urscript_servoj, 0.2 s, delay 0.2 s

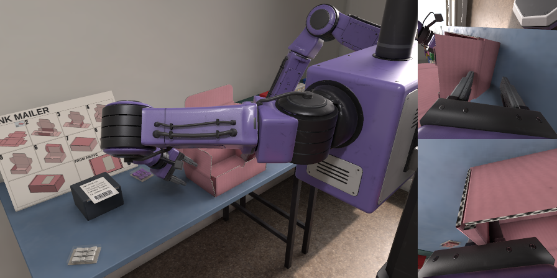R joints 113 1 22 102 45 32 -61, 532 -116 23, 47 0 -88, 1 100 0, 13. L joints 94 50 52 87 -12 -51 6, 518 174 81, 0 -72 -69, 0 69 -72, 60. Torso joints 762. Base. Camera -206 669 650, 69 -56 -46, -64 -76 -3
servoj([1.9729, 0.0167, 0.3790, 1.7752, 0.7915, 0.5535, -1.0586]) # right
rq_move(220) # right
servoj([1.6348, 0.8808, 0.9151, 1.5174, -0.2020, -0.8835, 0.1041]) # left
rq_move(93) # left
set_torso([0.762])
set_base([0.000, 0.000, 0.0000])

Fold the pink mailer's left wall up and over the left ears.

servoj([1.9520, 0.0248, 0.3862, 1.7718, 0.7083, 0.5956, -1.0139]) # right
rq_move(244) # right
servoj([1.7304, 0.7254, 0.8114, 1.5655, -0.1758, -0.7324, 0.1362]) # left
set_torso([0.760])
set_base([0.000, 0.000, -0.0001])
